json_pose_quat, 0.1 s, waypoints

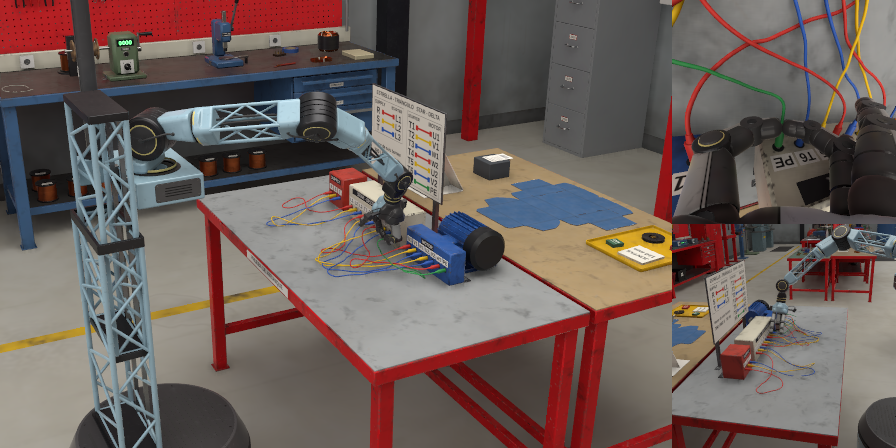R 837 -80 49, 7 35 -94, -9 94 34, 0, tips 0 -14 159, 30 101 174, 0 7 161, -30 95 176. Camera -655 -2411 1222, 45 81 -38, 87 -49 0
{"arm": {"position": [0.837, -0.080, 0.049], "rotation": [0.043, -0.037, 0.983, 0.175], "gripper": 0.000, "thumb": [0.000, -0.014, 0.159], "index": [0.030, 0.101, 0.174], "middle": [0.000, 0.007, 0.161], "ring": [-0.030, 0.095, 0.176]}}

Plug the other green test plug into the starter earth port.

{"arm": {"position": [0.849, -0.080, 0.050], "rotation": [0.043, -0.039, 0.983, 0.177], "thumb": [0.000, -0.004, 0.152], "index": [0.030, 0.100, 0.175], "middle": [0.000, -0.007, 0.152]}}
